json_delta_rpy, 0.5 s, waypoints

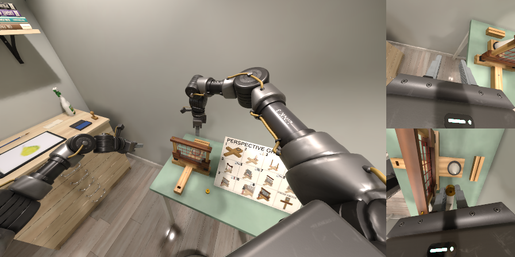R 652 -281 1023, 1 0 -100, 89 -46 1, 21. L 732 62 979, 51 -51 -70, -71 -71 0, 43. Base. Head -23 39. Camera 129 -33 1520, 71 -30 -63, -39 -92 0

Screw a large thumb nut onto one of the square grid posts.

{"right": {"position": {"x": 20.1, "y": 120.0, "z": 52.2}, "rotation": {"roll": 0.1, "pitch": 0.4, "yaw": 11.6}, "grip": 0.00}, "left": {"position": {"x": 0.1, "y": 0.1, "z": -0.3}}}
